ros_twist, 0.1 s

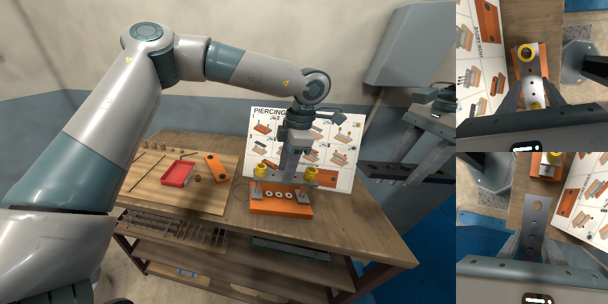R 590 -281 197, 0 0 -100, 97 25 0, 56. L 543 0 137, 0 0 -100, -97 -25 0, 56. Base. Head 22 33. Camera 140 33 463, 77 31 -56, 37 -93 0

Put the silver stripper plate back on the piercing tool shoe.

right_twist: {linear: {x: 0.000, y: 0.000, z: 0.000}, angular: {x: 0.00, y: 0.00, z: 0.00}}
right_gripper: {position: 0.046}
left_twist: {linear: {x: 0.002, y: -0.004, z: -0.035}, angular: {x: 0.00, y: 0.00, z: 0.00}}
left_gripper: {position: 0.046}
cmd_vel: {linear: {x: 0.000, y: 0.000}, angular: {z: 0.00}}
head: {pan: 0.00, tilt: 0.00}
